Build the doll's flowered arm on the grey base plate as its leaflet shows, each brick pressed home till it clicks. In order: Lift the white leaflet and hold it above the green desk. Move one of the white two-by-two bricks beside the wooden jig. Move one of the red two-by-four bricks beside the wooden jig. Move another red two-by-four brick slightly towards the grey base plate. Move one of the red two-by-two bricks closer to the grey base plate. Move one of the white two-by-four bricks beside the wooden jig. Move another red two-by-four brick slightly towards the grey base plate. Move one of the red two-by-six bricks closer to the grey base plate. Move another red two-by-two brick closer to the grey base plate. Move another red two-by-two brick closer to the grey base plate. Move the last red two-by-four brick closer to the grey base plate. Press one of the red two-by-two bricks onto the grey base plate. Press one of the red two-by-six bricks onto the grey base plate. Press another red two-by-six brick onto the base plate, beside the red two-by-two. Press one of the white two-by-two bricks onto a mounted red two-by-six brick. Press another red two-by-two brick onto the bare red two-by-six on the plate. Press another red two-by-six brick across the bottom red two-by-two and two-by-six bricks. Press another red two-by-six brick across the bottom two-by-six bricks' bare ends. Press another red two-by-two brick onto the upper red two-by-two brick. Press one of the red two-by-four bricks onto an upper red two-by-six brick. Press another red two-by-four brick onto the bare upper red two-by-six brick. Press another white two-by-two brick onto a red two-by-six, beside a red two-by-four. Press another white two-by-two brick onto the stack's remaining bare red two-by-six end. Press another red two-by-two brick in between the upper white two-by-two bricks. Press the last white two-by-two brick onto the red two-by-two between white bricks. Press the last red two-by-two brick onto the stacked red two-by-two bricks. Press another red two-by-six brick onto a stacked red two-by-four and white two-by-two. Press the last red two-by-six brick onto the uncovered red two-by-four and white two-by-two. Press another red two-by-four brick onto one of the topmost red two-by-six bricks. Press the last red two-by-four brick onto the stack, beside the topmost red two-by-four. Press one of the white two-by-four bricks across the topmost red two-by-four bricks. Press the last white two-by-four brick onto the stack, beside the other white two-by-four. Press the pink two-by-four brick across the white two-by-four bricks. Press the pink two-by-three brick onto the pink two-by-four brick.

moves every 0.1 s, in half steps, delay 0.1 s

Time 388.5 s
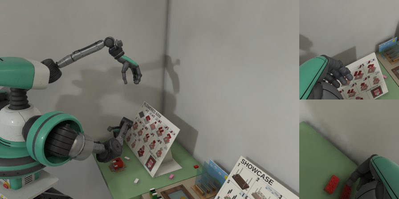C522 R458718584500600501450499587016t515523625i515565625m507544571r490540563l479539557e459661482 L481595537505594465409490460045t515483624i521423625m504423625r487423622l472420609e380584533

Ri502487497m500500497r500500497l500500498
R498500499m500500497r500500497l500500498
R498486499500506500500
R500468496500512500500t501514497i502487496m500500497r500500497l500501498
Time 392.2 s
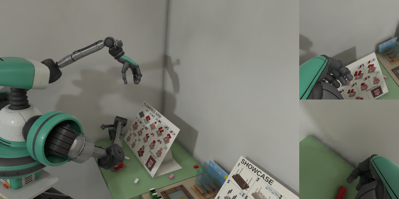C522 R451714580500600501456499590023t515521624i515573626m506544574r490540566l479539559e462666476 L481595537505593465409490460045t515483624i521423625m504423625r487423622l472420609e380584533

R498522499
R498518499
R500510500
R500504500
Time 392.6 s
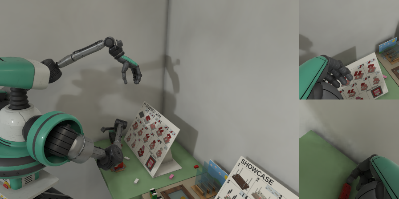C522 R451718580500600501456499590023t515521624i515573626m506544574r490540566l479539559e461667476 L481595537505593465409490460045t515483624i521423625m504423625r487423622l472420609e380584533

hold
hold
Rt500505500i500494500
R499504502
R499504502502498501500i500494500
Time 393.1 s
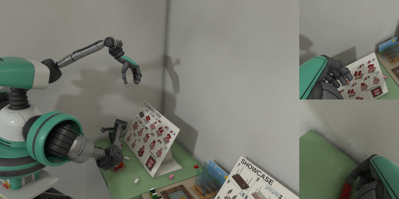C522 R451718580500600501456499590019t515523624i515569626m506544574r490540566l479539559e461666476 L481595537505594465409490460045t515483624i521423625m504423625r487423622l472420609e380584533

Rt500505500i500494500
Rt500501500i500498500
Rt500506499i501494498m500500499r500500499
Rt500510498i501491497m500500497r500500497l500500498
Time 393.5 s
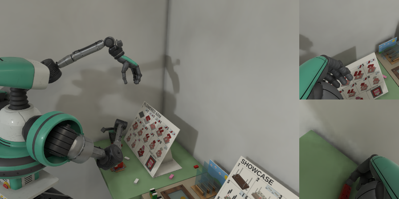C522 R450718580500600501455499589018t515523625i515567626m506544574r490540566l479539559e461666476 L481594537505594465409490460045t515483624i521423625m504423625r487423622l472420609e380584533

Rt500513497i501489497l501500497
Rm500500497r500500497
Rm500500497r500500497l501501497
R498500499500502500500i502489497m500500497r500500497
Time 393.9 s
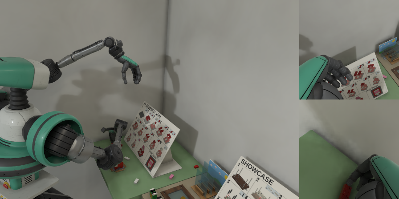C522 R451718580500600501455499589016t515524624i515566625m506544570r490540562l479539556e461666476 L481594537505594465409490460045t515483624i521423625m504423625r487423622l472420609e380584533

R499484497500506500500m500500497r500500497l500500498
R501464491500514500500t501512497m500500497r500500497l500500498
R508454472500534500500
R512456449499552502500i501489497m500500497r500501497l500501498
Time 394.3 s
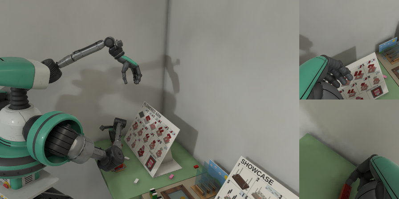C522 R451712578500600501467499594016t515524624i516566625m506544567r490540559l479540553e463668472 L481595538505593465409490460045t515483624i521423625m504423625r487423622l472420609e380584533

R516468430499560502500
R518480424499560502500t502512498m500500497
R519488423499560502500m500501498r499501499l500501499
R519490423497562501500
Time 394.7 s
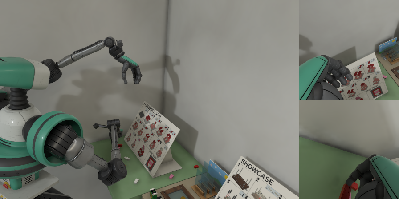C522 R454707562500600502510498599016t515524624i515566625m506544563r490541557l479541552e466675455 L481595537505593465409490460045t515483624i521423625m504423625r487423622l472420609e380584533

R519492423497562501500
R519492423497562501500r500502499
R519492423497562501500
R519492423496562500500
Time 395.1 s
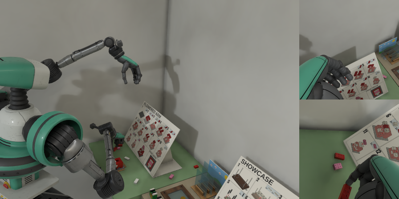C522 R458705546500600502553498585017t516524624i515566625m506545563r490543556l478542551e463680444 L481595537505593465409490460045t515483624i521423625m504423625r487423622l472420609e380584533

R519494423496560500500
R518498427497558501500
R513508443497548501500e485510479
R509514461497534501500
